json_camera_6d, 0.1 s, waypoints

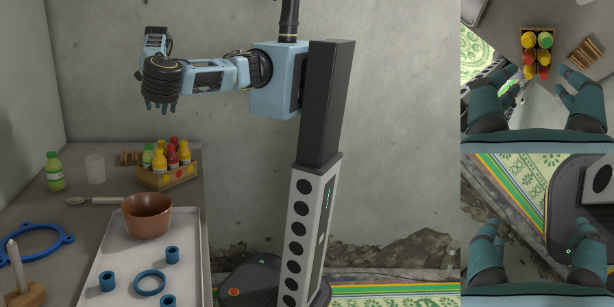R 359 356 1612, 17 96 24, -57 29 -77, 112, tips 19 -66 131, 19 66 131, -19 66 131, -19 -66 131. L -231 -154 1123, -3 92 39, -76 -27 58, 58, tips 19 37 131, 19 -37 131, -19 -37 131, -19 37 131. Base. Camera 1359, 3 -93 -38
{"right": {"position": [0.359, 0.356, 1.612], "rotation": [0.803, 0.007, -0.596, -0.572, 0.293, -0.766], "gripper": 0.112, "thumb": [0.019, -0.066, 0.131], "index": [0.019, 0.066, 0.131], "middle": [-0.019, 0.066, 0.131], "ring": [-0.019, -0.066, 0.131]}, "left": {"position": [-0.231, -0.154, 1.123], "rotation": [-0.644, 0.279, -0.713, -0.765, -0.271, 0.584], "gripper": 0.058, "thumb": [0.019, 0.037, 0.131], "index": [0.019, -0.037, 0.131], "middle": [-0.019, -0.037, 0.131], "ring": [-0.019, 0.037, 0.131]}, "base": [0.000, 0.000, 0.000]}

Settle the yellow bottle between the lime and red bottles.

{"right": {"position": [0.359, 0.357, 1.612], "rotation": [0.803, 0.007, -0.596, -0.572, 0.292, -0.767], "gripper": 0.112, "thumb": [0.019, -0.066, 0.131], "index": [0.019, 0.066, 0.131], "middle": [-0.019, 0.066, 0.131], "ring": [-0.019, -0.066, 0.131]}, "left": {"position": [-0.233, -0.146, 1.130], "rotation": [-0.650, 0.273, -0.709, -0.760, -0.268, 0.593], "gripper": 0.043, "thumb": [0.019, 0.025, 0.131], "index": [0.019, -0.025, 0.131], "middle": [-0.019, -0.025, 0.131], "ring": [-0.019, 0.025, 0.131]}, "base": [0.000, 0.000, 0.000]}
